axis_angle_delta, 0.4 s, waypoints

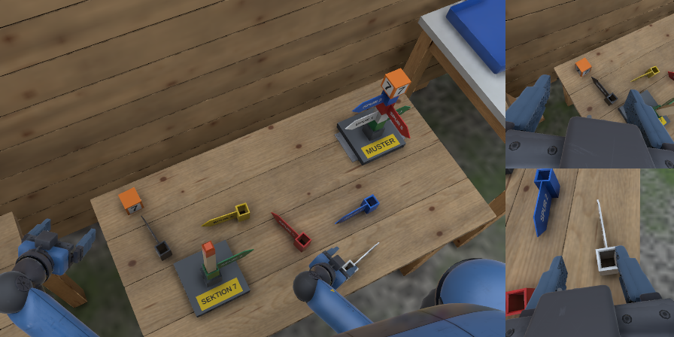R 336 -312 101, 17 -73 -67, -97 -23 0, 62. L 620 304 418, 59 -49 -64, -64 -77 0, 94. Base. Camera 114 156 1504, 38 -24 -89, -46 -89 4

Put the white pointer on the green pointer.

right position: 0.1 -0.2 -0.2; rotation: 0.64 0.49 0.59 0.3
left position: 0.2 -0.3 0.0; rotation: 0.83 0.54 -0.11 0.2
base: -1.8 3.3 -1.2
